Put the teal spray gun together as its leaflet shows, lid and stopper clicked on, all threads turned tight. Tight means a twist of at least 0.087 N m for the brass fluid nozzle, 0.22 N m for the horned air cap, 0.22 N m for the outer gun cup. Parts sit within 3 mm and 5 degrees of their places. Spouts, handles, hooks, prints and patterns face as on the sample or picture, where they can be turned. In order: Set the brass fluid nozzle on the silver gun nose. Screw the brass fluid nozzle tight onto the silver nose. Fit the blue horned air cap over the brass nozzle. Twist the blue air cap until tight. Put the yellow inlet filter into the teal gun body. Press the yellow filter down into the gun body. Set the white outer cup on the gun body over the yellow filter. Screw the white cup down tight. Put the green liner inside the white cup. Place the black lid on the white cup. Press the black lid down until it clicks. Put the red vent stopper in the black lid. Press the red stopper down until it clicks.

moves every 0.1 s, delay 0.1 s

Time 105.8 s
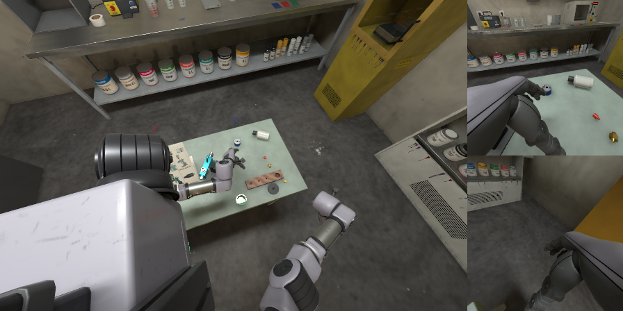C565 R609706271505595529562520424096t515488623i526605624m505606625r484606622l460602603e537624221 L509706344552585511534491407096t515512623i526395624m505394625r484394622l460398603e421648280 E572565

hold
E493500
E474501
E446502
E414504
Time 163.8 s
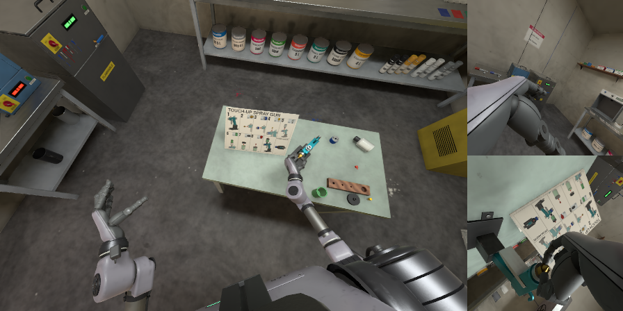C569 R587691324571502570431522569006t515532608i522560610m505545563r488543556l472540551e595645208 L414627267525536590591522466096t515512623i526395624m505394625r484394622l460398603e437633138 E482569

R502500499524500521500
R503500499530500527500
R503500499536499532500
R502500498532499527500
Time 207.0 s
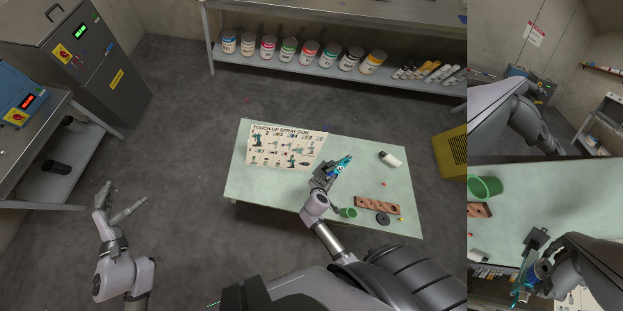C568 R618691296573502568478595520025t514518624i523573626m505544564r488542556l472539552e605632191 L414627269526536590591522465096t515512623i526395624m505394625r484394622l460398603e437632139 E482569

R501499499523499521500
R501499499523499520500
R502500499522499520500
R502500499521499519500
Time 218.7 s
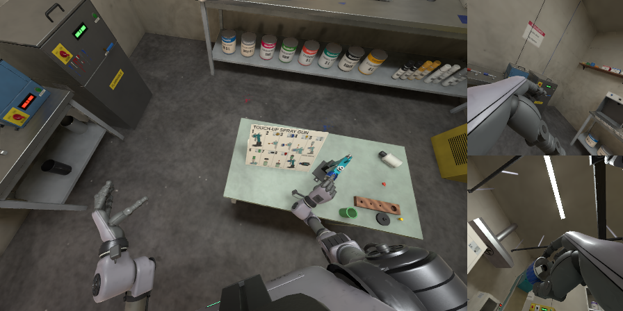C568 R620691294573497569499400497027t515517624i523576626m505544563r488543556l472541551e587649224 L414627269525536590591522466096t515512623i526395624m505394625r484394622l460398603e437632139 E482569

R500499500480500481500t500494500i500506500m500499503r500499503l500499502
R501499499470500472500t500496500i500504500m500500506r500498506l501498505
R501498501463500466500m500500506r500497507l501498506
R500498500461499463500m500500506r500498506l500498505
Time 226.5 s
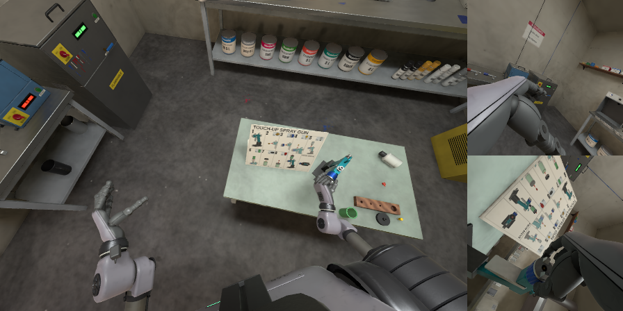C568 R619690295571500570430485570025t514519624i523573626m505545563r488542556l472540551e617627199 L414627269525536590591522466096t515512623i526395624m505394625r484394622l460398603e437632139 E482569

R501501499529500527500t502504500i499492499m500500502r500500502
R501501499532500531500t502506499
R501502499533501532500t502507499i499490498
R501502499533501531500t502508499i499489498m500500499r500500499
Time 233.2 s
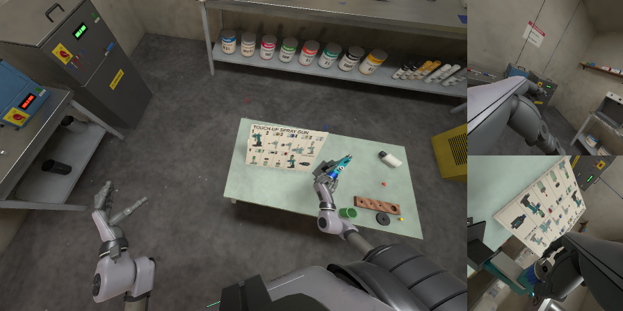C569 R619690295571500570430507571025t513519624i523573626m505545563r488543556l472540551e620624197 L414627269525536590591522466096t515512623i526395624m505394625r484394622l460398603e437632139 E482569

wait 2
Rt506517497i498482496m500500501r500500501
Rt507527493i498473491l500500501
R501500500501500501500t507529492i498472490
R501500500505500504500t507530492i497471490l500501500
R501499500509500508500t508529492m500500499r500500499
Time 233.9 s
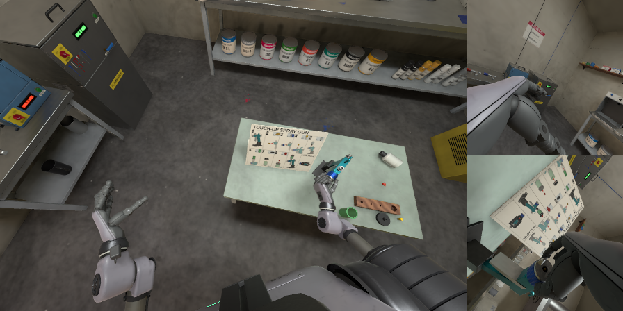C569 R619690295571500570430505571023t512520624i523572625m505545564r488543557l472540552e619624198 L414627269525536590591522466096t515512623i526395624m505394625r484394622l460398603e437632139 E482569

R501499500513500512500
R501499500516500515500t511529492
R501498500518500517500
R501499499518500517500t515529492
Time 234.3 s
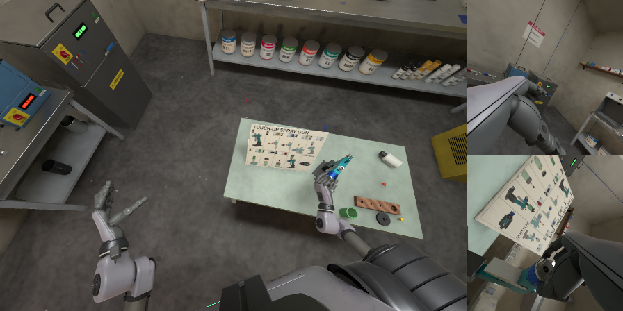C569 R619690295571499570431479569022t507521623i523572625m505545563r488543556l472541551e615629200 L414627269525536590591522466096t515512623i526395624m505394625r484394622l460398603e437632139 E482569

R501500499515501514500
R501500499512501511500t519528492i497471489
R501501499507500507500
Rt521528492
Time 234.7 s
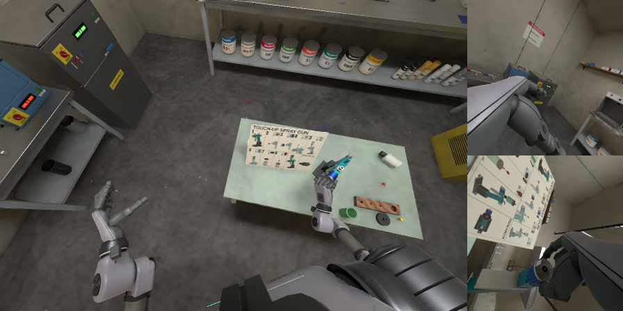C568 R620690295571498570437455563021t505522623i523571625m505545563r488543556l472541551e611633202 L414627269525536590591522466096t515512623i526395624m505394625r484394622l460398603e437632139 E482569

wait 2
Rt511514498i498485496
R501501499502501502500t499500500i500499500
Rt500499500i500501500
hold
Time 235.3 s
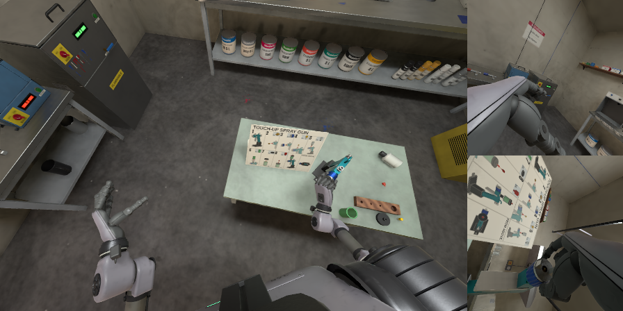C568 R620690295571498570438453563022t503521623i523573626m505545563r488543556l472541551e610634202 L414627269525536590591522466096t515512623i526395624m505394625r484394622l460398603e437632139 E482569

R501501500t502499500i500500499
Rt501499500i500499500
Rt501494500i500503500m500500501
Rt507490501i501508500m500499505r500498505l500498504
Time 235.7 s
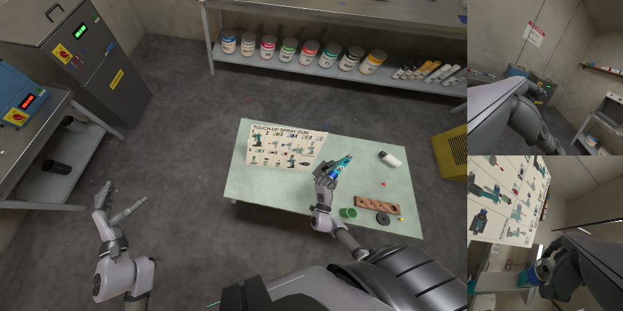C568 R620690295572498570438452562025t504520623i523575625m505545563r488543556l472541551e610634203 L414627269525536590591522466096t515512623i526395624m505394625r484394622l460398603e437632139 E482569

Rt508492501i501509500m500500506r500499505l500499504
R499500499t507497501i500504500m500500506r500499505l500499504
R496500496t504500500i500499500m500500506r500499505l500499504
R492500492m500499505r500499505
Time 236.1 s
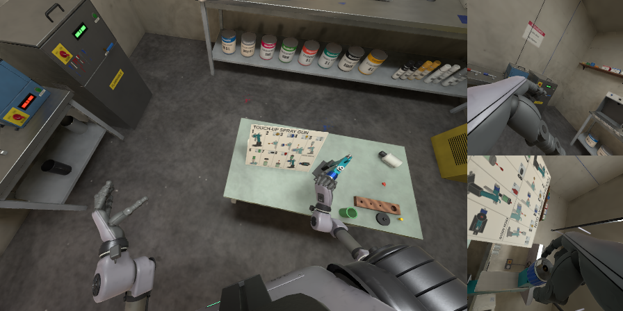C568 R619690295572498570438452562036t513512624i524582625m505544570r488542561l473539556e610634202 L414627269525536590591522466096t515512623i526395624m505394625r484394622l460398603e437632139 E482569

R488500489t502501500r500499504l500499503
R485500486
R482501482498500502500m500500501
R479503477495501506500
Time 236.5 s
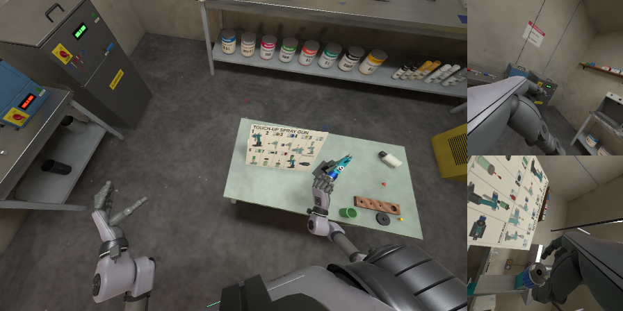C568 R613690288572500569439452563034t515513624i524581625m505543574r489540566l473538559e607634196 L414627269525536590591522466096t515512623i526395624m505394625r484394622l460398603e437632139 E482569

R474508472490502510500
R471514467485503514500
R471519464482504518500
R471524462480505520500
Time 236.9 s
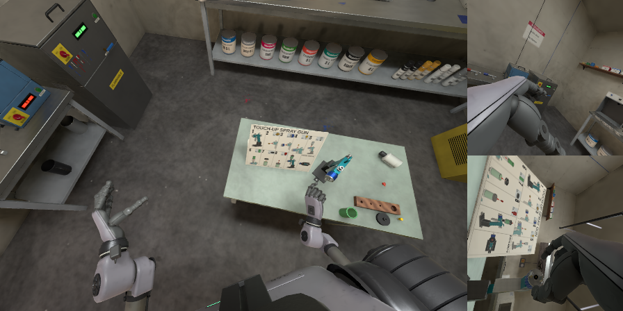C568 R600697274572530563453455576034t515513624i524581625m505543574r489540566l473538559e600629181 L414627269525536590591522466096t515512623i526395624m505394625r484394622l460398603e437632139 E482569

R473527463480505520500
R474528464480504521500
R476528466480504521500
R478527469482504518500
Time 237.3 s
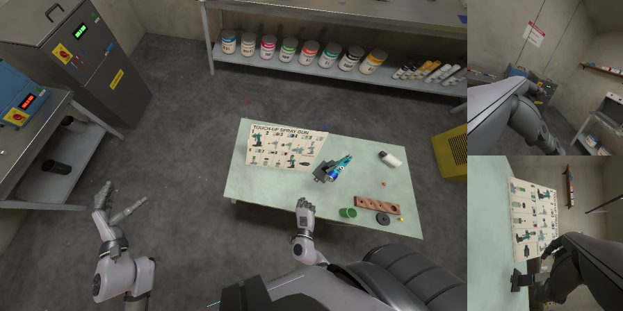C569 R588711257561567542471469591034t515513624i524581625m505543574r489540566l473538559e592624169 L414627269525536590591522466096t515512623i526395624m505394625r484394622l460398603e437632139 E482569

R483522476486503514500
R488515482491502510500
R494507491495501505500
hold
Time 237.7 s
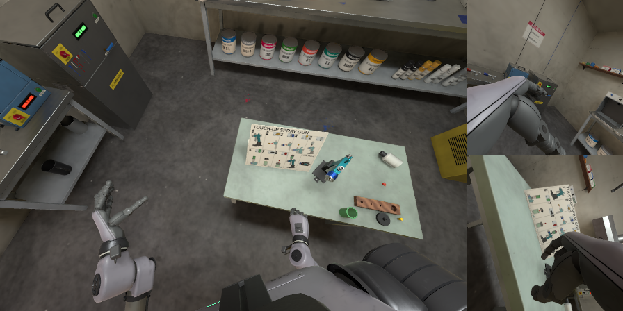C569 R583718249551581530478479595034t515513624i524581625m505543574r489540566l473538559e588622165 L414627269525536590591522466096t515512623i526395624m505394625r484394622l460398603e437632139 E482569

hold
hold
hold
R500500500 B498498501
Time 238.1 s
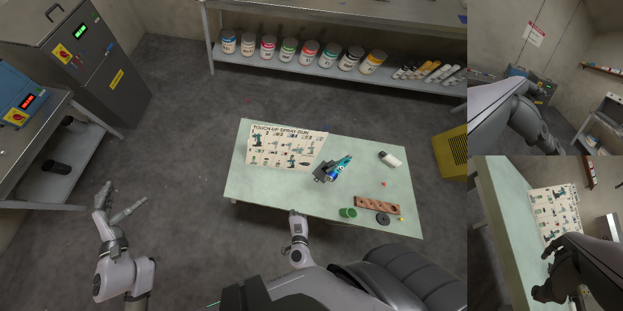C568 R582719249551581529478480595034t515513624i524581625m505543574r489540566l473538559e588622165 L414627269525536590591522466096t515512623i526395624m505394625r484394622l460398603e437632139 E482569

B494494504
B489491507
B485487509
B481484512
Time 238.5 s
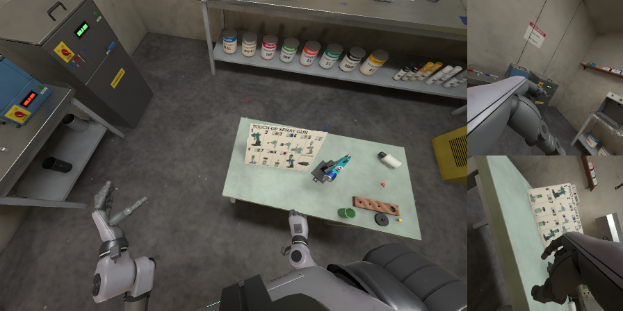C569 R584719248550581530476480595034t515513624i524581625m505543574r489540566l473538559e590623165 L416627264524536590592522467096t515512623i526395624m505394625r484394622l460398603e439633136 E482569

B477481514
B472477517
B469473519
B466471521
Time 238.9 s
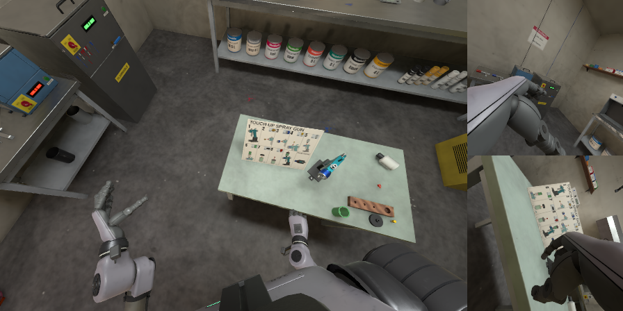C568 R589719248550581530476480595034t515513624i524581625m505543574r489540566l473538559e596623165 L420627264524536590592522467096t515512623i526395624m505394625r484394622l460398603e445632135 E482569

B462468523
B459465525
B457463527
B454460529
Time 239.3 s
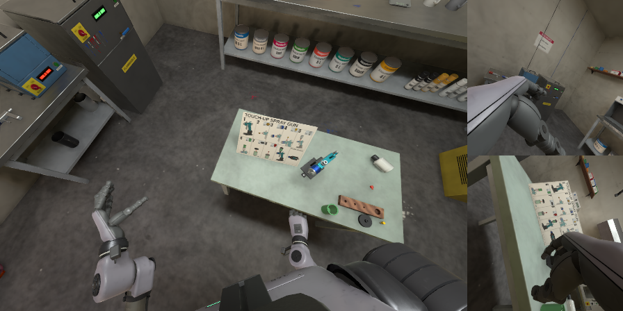C569 R585717245550581530476480595034t515513624i524581625m505543574r489540566l473538559e592620162 L416625261524536590592522467096t515512623i526395624m505394625r484394622l460398603e442630132 E482569

B453459529
B450456531
B449456532
B448454533
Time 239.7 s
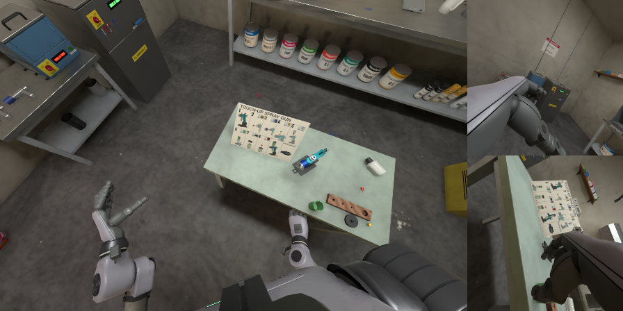C568 R589718246550581530476480595034t515513624i524581625m505543574r489540566l473538559e596621163 L420626262524536590592522467096t515512623i526395624m505394625r484394622l460398603e445631133 E482569

B447453533
B446452534
B446453534
B444452535
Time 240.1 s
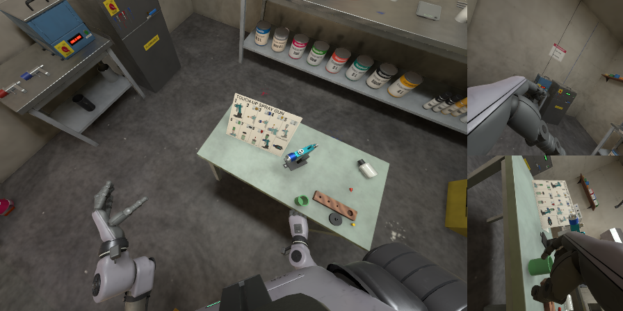C569 R588720245550581531475480595034t515513624i524581625m505543574r489540566l473538559e596624162 L419628259522536591592522469096t515512623i526395624m505394625r484394622l460398603e446633130 E482569

B444452535
B447453533
B446453533
B447454533
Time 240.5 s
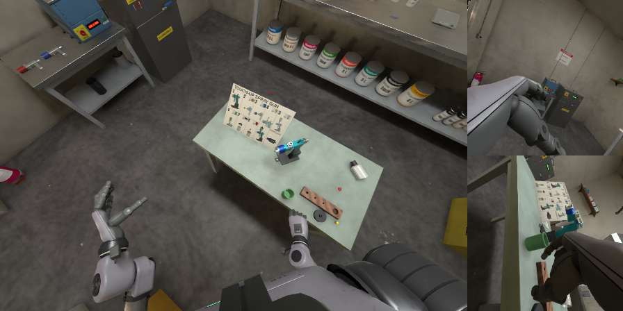C569 R588719245550581531474480594034t515513624i524581625m505543574r489540566l473538559e596622162 L419627258522536591593522469096t515512623i526395624m505394625r484394622l460398603e446632129 E482569

B449456532
B452458530
B454460529
B456462528
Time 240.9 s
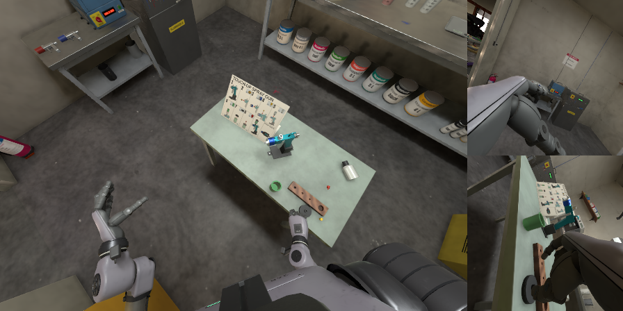C569 R590722247550581530475480595034t515513624i524581625m505543574r489540566l473538559e598626164 L422630262523536591592522468096t515512623i526395624m505394625r484394622l460398603e448635133 E482569

B459464526
B462467523
B466471521
B469474519
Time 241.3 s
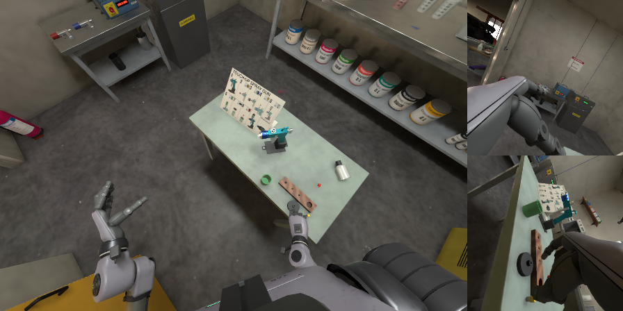C569 R586718244550581530475480595034t515513624i524581625m505543574r489540566l473538559e594622161 L418626259523536591592522468096t515512623i526395624m505394625r484394622l460398603e444631130 E482569

B473477517
B476480515
B480484512
B485487509
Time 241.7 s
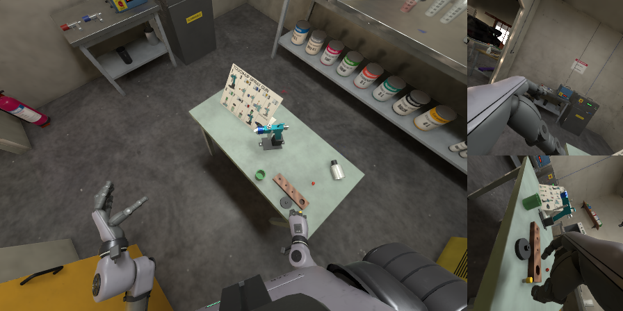C569 R585719245550581530477480595034t515513624i524581625m505543574r489540566l473538559e590622163 L417627263524536590592522467096t515512623i526395624m505394625r484394622l460398603e440632135 E482569

B489491507
B493494504
hold
hold
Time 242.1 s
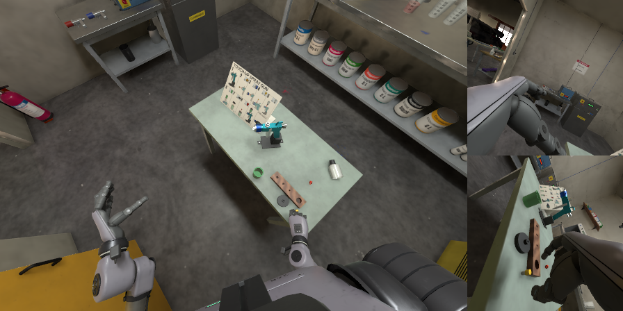C569 R582718245550581529477480595034t515513624i524581625m505543574r489540566l473538559e587622162 L413626264525536590592522466096t515512623i526395624m505394625r484394622l460398603e437631135 E482569

hold
hold
hold
hold
R501504506499499500500t500503500i500497500
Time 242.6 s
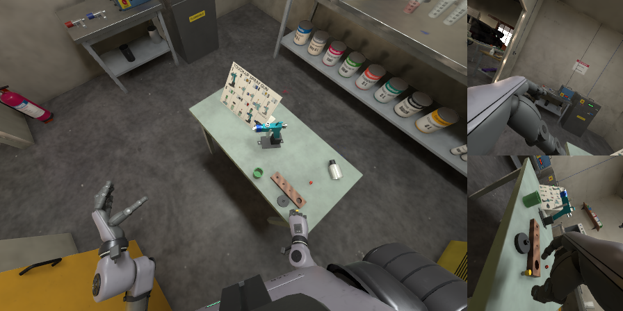C569 R581718245550581529477480595034t515513624i524581625m505543574r489540566l473538559e587622162 L413626264525536590592522466096t515512623i526395624m505394625r484394622l460398603e436631135 E482569

R502509512t500507500i499493500
R503511515499499499500t500509500i499490500
R504510512498499499500t500510500i499490500
R503506506t500505500i499495499m500500499
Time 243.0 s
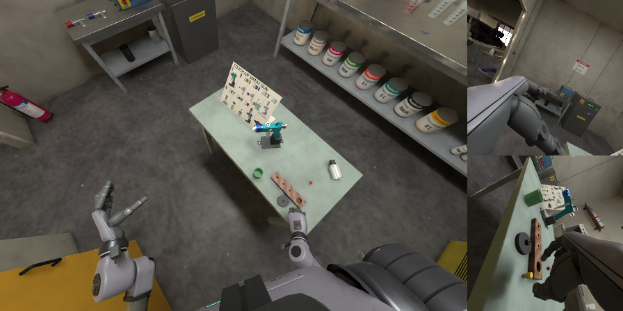C569 R583722251551581528476482595020t515521624i523571625m505543574r489540566l473538559e588626167 L413626264525536590592522466096t515512623i526395624m505394625r484394622l460398603e436631135 E482569

R501502502t500497500i500500501m500501500
Rt500499500i500498500
Rt500503500
hold
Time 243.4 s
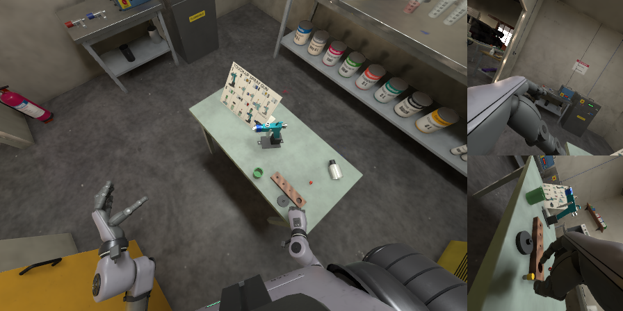C569 R583723251551582528476482595020t515521624i522568626m505544574r489540566l473538559e588626167 L413626264525536590592522466096t515512623i526395624m505394625r484394622l460398603e436631135 E482569

Ri500496499m500499500
Rt501513497i499486496m500499498r500500498l500500498
R499500500t500499500i500501500m500499500r500500501l500499500
Rt501507499i500495499m500500499r500500499l500500499
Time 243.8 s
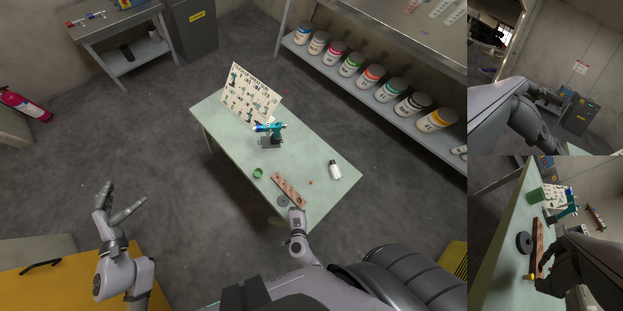C569 R583723251551582528476482595005t516531623i522559623m505543573r489540565l473538558e588626167 L413626264525536590592522466096t515512623i526395624m505394625r484394622l460398603e436631135 E482569

Rt500495501i501508502m500500501r500500501l500500501
hold
Rt499495501
R502502500
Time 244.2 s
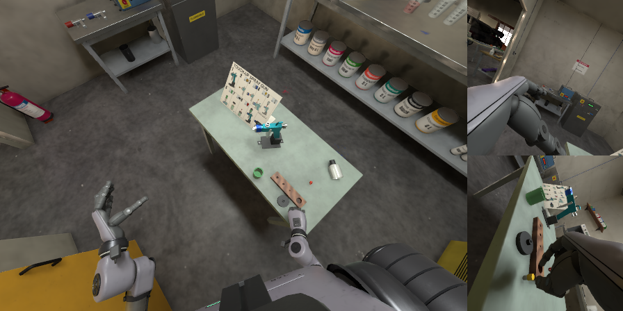C569 R583723251551582528476482595012t516527624i522566625m505543574r489540566l473538559e588626167 L413626264525536590592522466096t515512623i526395624m505394625r484394622l460398603e436631135 E482569

R504506502
R507511504501500499500
R509515506
R510516506
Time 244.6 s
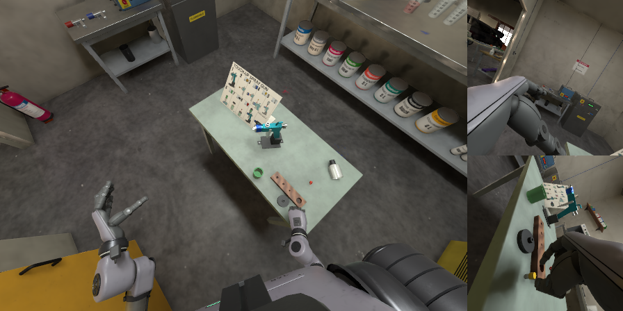C569 R585726252551581529476482595014t515526624i522567625m505543574r489540566l473538559e589629171 L413626264525536590592522466096t515512623i526395624m505394625r484394622l460398603e436631135 E482569

R509513504
R506509503
R503506502
R501503501
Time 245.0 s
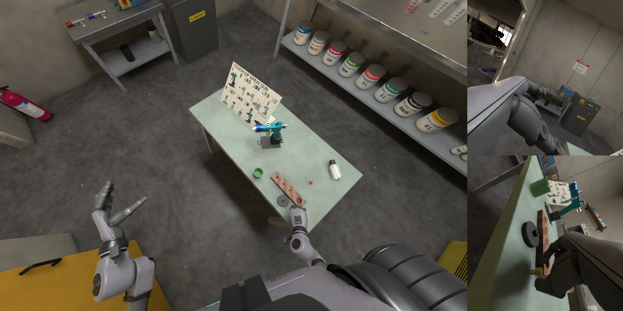C569 R588731254551581529475482595014t515526624i522567625m505543574r489540566l473538559e591631175 L413626264525536590592522466096t515512623i526395624m505394625r484394622l460398603e436631135 E482569

hold
hold
Rt500504500i500498500
Rt500505500i500497500
Rt500505500i500496500
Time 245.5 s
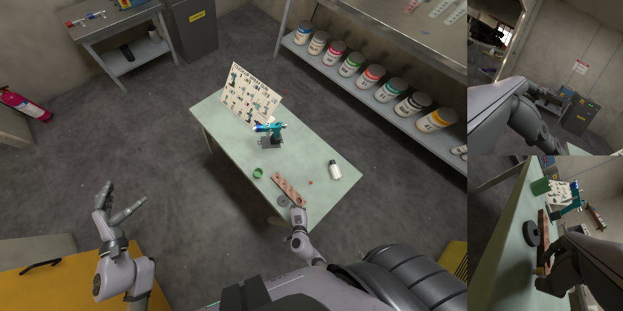C569 R588732254551581529476482595010t515528624i522565625m505543574r489540566l473538559e591632175 L413626264525536590592522466096t515512623i526395624m505394625r484394622l460398603e436631135 E482569

Rt500504500i500496500
Rt500504500i500496500
Rt500504500i500496500
Rt500504500i500496500
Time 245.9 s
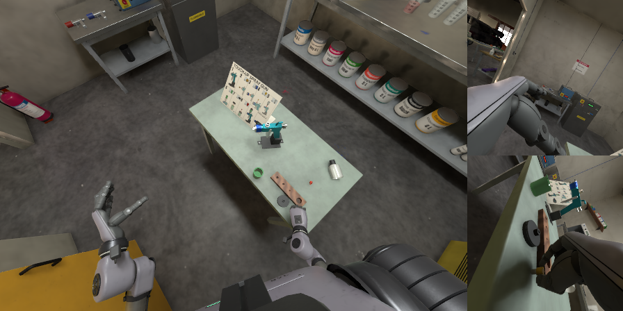C569 R588732254551581529476482595003t515533624i522560625m505543574r489540566l473538559e591631175 L413626264525536590592522466096t515512623i526395624m505394625r484394622l460398603e436631135 E482569

Rt500504500i500496500
Rt501502499i500498499
Rt501506498i499494498m500500498r500500498l500500499
R500499500t501510496i499490496m500500497r500500497l500500497
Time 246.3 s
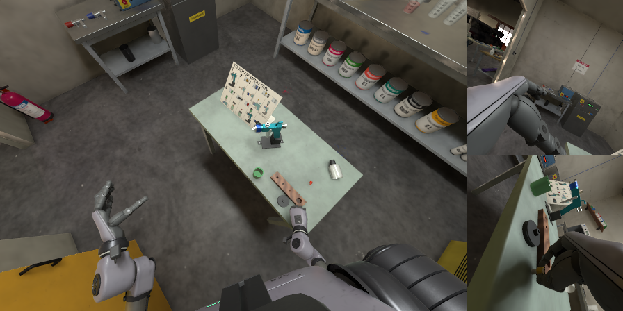C569 R588732254551581529476482595001t515535624i521559625m505543573r489540565l473538559e591631175 L413626264525536590592522466096t515512623i526395624m505394625r484394622l460398603e436631135 E482569

R500495500m500500497r500500497
R500489500t502511497i499489496m500500497r500500497l500500498
R500481501500499500500m500500497r500500497l500500498
R498474505500498500500t503510497m500500497r500500497l500500498
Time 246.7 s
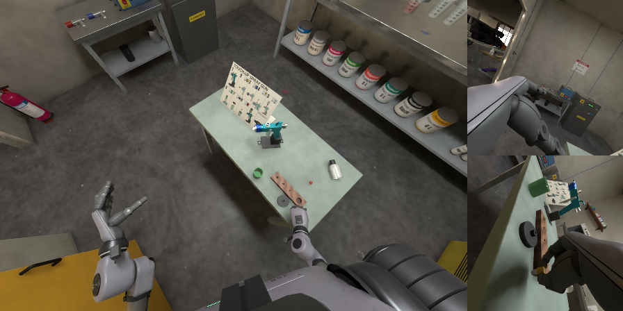C569 R588727254551581529475482595000t514536624i521558625m505543570r489540561l473538556e592629172 L413626264525536590592522466096t515512623i526395624m505394625r484394622l460398603e436631135 E482569

R495469514500495500500m500500497r500500497l500500498
R490465525500493500500
R487462536501492500500m500500497r500501497l500501498
R483462542501492500500
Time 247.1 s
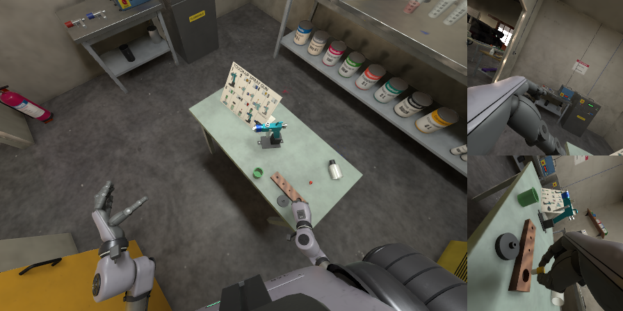C569 R584712265548581533466482592000t514536624i521558625m505543566r488541558l473538554e595625170 L413626264525536590592522466096t515512623i526395624m505394625r484394622l460398603e436631135 E482569

R482464546500492500500
R481466547500492500500m500501498r500501499l500501498
R482469545501492500500
R483471544501493500500
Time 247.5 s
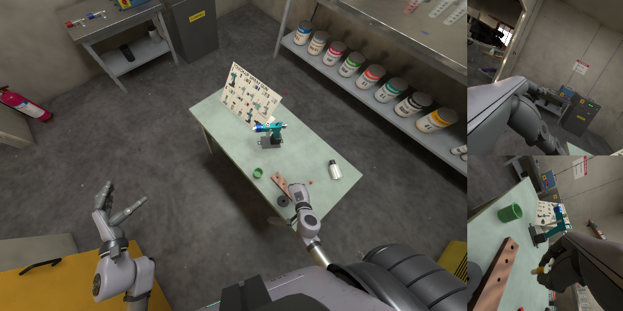C569 R576697285543582539456481588001t514536624i521558625m505544564r488542556l472539551e590632174 L413626264525536590592522466096t515512623i526395624m505394625r484394622l460398603e436631135 E482569

R483472545500493499500
R481471547500492499500
R479471550500491499500
R480472551500491500500
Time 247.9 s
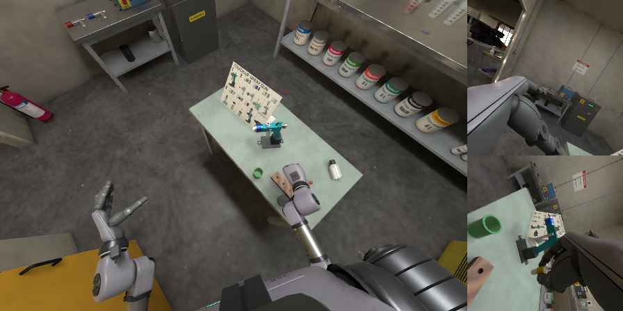C569 R568684306538581544446481582001t514536624i521558625m505544563r488542556l472539551e579643187 L413626264525536590592522466096t515512623i526395624m505394625r484394622l460398603e437631135 E482569

R480473551500492500500
R480473552500492500500
R479475552500491500500
R479475553500491500500
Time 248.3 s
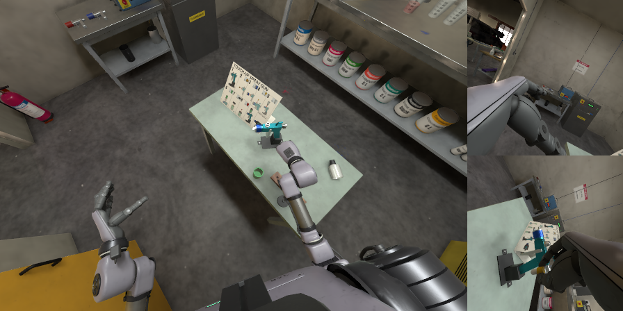C569 R557671332531581549434481573001t514536624i521558625m505544563r488542556l472539551e575650211 L413626264525536590592522466096t515512623i526395624m505394625r484394622l460398603e437631135 E482569

R480477554500491500500
R479480554500491500500
R481485551500491500500
R483491546500491501500
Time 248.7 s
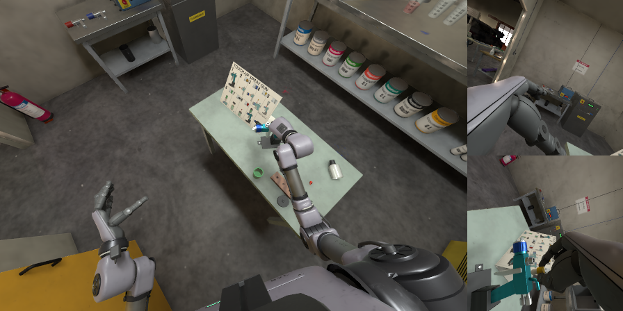C569 R548664355524581553425481563001t514536624i521558625m505544563r488542556l472539551e569650237 L413626264525536590592522466096t515512623i526395624m505394625r484394622l460398603e437631135 E482569

R488502534500491501500
R492512521500493501500
R496515510
R499512503500499500500
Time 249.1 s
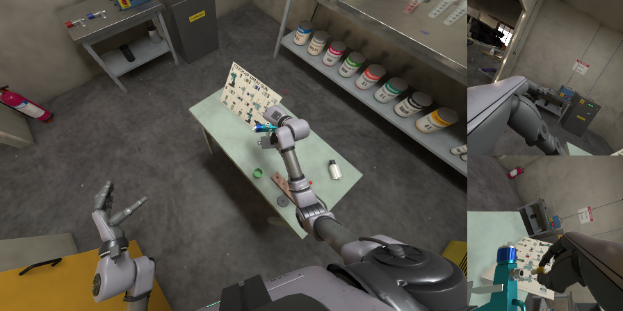C569 R545667363519582554420481557001t514536624i521558625m505544563r488542556l472539551e568648247 L413626264525536590592522466096t515512623i526395624m505394625r484394622l460398603e436631135 E482569

R500507499
R500503499
hold
hold
